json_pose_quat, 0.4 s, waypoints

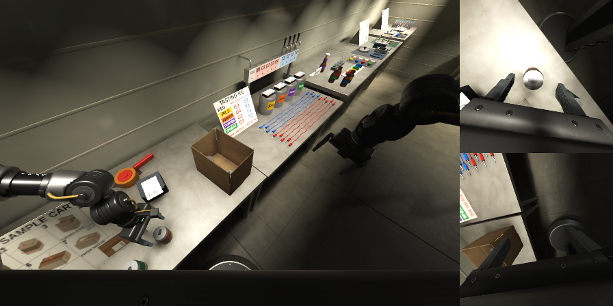R 473 -369 334, 18 16 -97, -71 -66 -24, 110. L 276 286 146, -6 -25 -97, -99 16 2, 85. Base. Head 0 50. Camera 125 0 785, 64 0 -77, 0 -100 0
{"right": {"position": [0.473, -0.369, 0.334], "rotation": [0.111, -0.909, 0.398, -0.049], "gripper": 0.110}, "left": {"position": [0.276, 0.286, 0.146], "rotation": [0.102, 0.642, -0.756, 0.076], "gripper": 0.085}, "base": [0.000, 0.000, 0.000], "head": [0.001, 0.873]}

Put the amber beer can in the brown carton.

{"right": {"position": [0.475, -0.369, 0.332], "rotation": [0.111, -0.909, 0.398, -0.048]}, "left": {"position": [0.278, 0.285, 0.098], "rotation": [0.092, 0.649, -0.751, 0.081]}, "head": [-0.001, 0.873]}
